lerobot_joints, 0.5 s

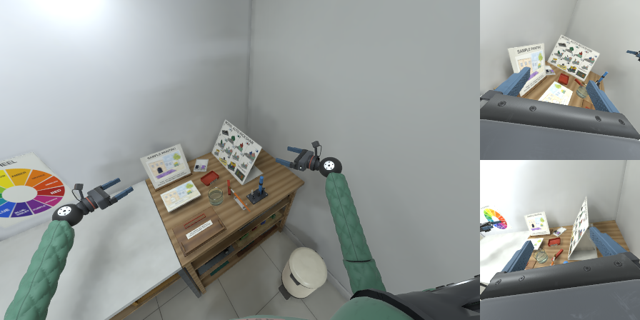R joints 1 21 14 114 78 -57 136, 730 -352 370, 75 64 -18, 64 -77 -6, 110. L joints 1 34 4 97 107 -48 115, 761 415 284, 69 -72 -11, -70 -70 13, 110. Torso joints 945. Base. Camera 142 -14 930, 72 -15 -68, -20 -98 0
{"right_j1.pos": 0.6, "right_j2.pos": 20.6, "right_j3.pos": 13.6, "right_j4.pos": 113.7, "right_j5.pos": 77.6, "right_j6.pos": -57.1, "right_j7.pos": 135.5, "right_grip.pos": 100, "left_j1.pos": 0.8, "left_j2.pos": 33.7, "left_j3.pos": 4.2, "left_j4.pos": 96.9, "left_j5.pos": 107.1, "left_j6.pos": -48.1, "left_j7.pos": 115.2, "left_grip.pos": 100, "t1.pos": 945.0, "forward.pos": 0.0, "left.pos": 0.0, "turn_left.pos": 0.0}

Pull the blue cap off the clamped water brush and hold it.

{"right_j1.pos": 0.5, "right_j2.pos": 20.7, "right_j3.pos": 13.7, "right_j4.pos": 113.8, "right_j5.pos": 77.7, "right_j6.pos": -57.2, "right_j7.pos": 135.6, "right_grip.pos": 100, "left_j1.pos": 2.6, "left_j2.pos": 34.2, "left_j3.pos": -4.6, "left_j4.pos": 102.5, "left_j5.pos": 96.0, "left_j6.pos": -41.9, "left_j7.pos": 124.4, "left_grip.pos": 49, "t1.pos": 944.9, "forward.pos": -0.1, "left.pos": -0.1, "turn_left.pos": 0.0}
